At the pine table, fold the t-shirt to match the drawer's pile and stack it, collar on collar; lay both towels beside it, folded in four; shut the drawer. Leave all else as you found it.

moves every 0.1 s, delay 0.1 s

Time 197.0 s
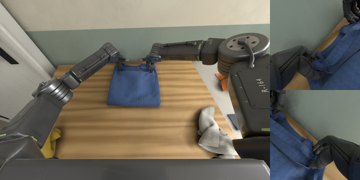C555 R524623380500600500495500600028t512513604i518555605m504554605r489554602l477555592e574548308 L478623382500600500488500401030t512489604i518447606m504446605r489446602l477444592e426584301 E500554

Ri500494500m500495500r500495500l500495500 Li500506500m500505500r500505500l500505500
Ri500494500m500494500r500494500l500495500 Li500507500m500505500r500506500l500505500
Ri500494499m500494499r500494500l500495500 Li500507499m500506499r500506500l500505500
Ri500493499m500494499r500494500l500494500 Li500508498m500506499r500506500l500506500
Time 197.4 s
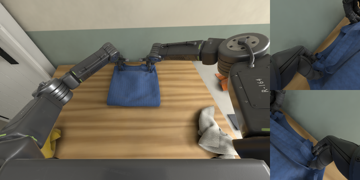C555 R524623380500600500495500600023t512513604i518548606m504548606r489548602l476549592e574548308 L478623382500600500488500401025t512490604i518453606m504451606r489452603l477450592e426584301 E500554

Ri500494499m500494499r500494500l501494500 Li500507498m500506500r500506499l500506500
Rm500495500r500494499l501494500 Lm500505500r500506499l501506500
Ri500496499m500495500 Lm500505500r500505499l501505500
Ri500496499 Lt500492500i499501500m500502499
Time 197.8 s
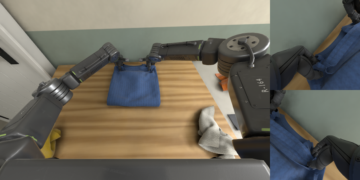C555 R524623380500600500495500600017t512512604i518542605m504541605r489541603l477542592e574548308 L478623381500600500488500401018t512490604i518460605m503457606r489458602l476457592e426583301 E500554

Rt500506500i500498499m500499499 Lt501486499i499503499m500502499
Rt501511499m500499499 Lt501481498i499505498m500503498
Rt501516499i499497499m500498499 Lt501481498i499506498m500504499
Rt501518498i499496499m500497499 Lt501483498m500505499
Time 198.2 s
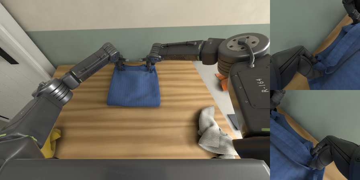C555 R524623380500600500495500600013t512514604i518540604m504539605r489539602l477540592e574548308 L478623381500600500488500401011t513485604i518463604m503460605r489461602l477460592e426584301 E500554

Rt501517497i499495498m500496498 L499504500t501484497
Rt501516497i500494498
R500505500t501515497 L499504499
R500505499
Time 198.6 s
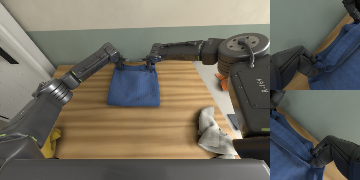C555 R524623380500600500495500600006t512519604i517538604m503538605r489539602l477540592e574548308 L478623381500600500487500401006t513481605i517463604m503462605r489461602l477460592e426584301 E500554

Rt501516497i499494498 Lm501504498
R501505499 L500504499
R501505499 L500504498
hold
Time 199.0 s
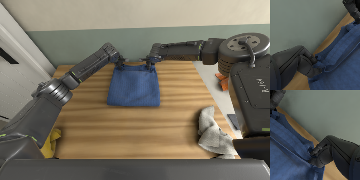C555 R524622380500600500495500600005t512520605i518537604m503538605r489539602l477540592e574548308 L477623381500600500488500401005t513480604i517463604m503462605r489461602l477460592e425584301 E500554

R501505498 L499504498
hold
L499504498
R500505498
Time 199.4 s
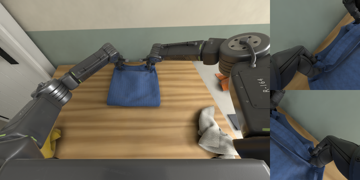C555 R524622380500600500495500600005t512520605i519537604m503538605r489539602l477540592e574548307 L477623381500600500487500401005t513480604i517463604m503462605r489461602l477460592e425584300 E500554

Rm501496499 L499504497
R501505497
hold
R501505497 L500504497
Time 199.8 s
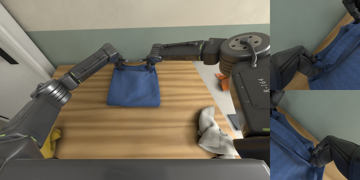C555 R524622379500600500495500600004t512521605i519538604m504538606r489539602l477540592e575548307 L477623380500600500487500401004t513479604i517462604m503461605r489461602l477460592e424584300 E500554

hold
R500505497 L500504497
hold
R501506497 L499504497
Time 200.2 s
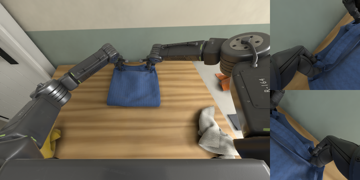C555 R524622379500600500495500600004t512521605i519538604m504539606r489539602l477540592e575547307 L477623380500600500487500401004t513479604i517462604m503461605r489461602l477460592e424584300 E500554

R501506497t501514497
R501505496 L499504497
hold
L500504498
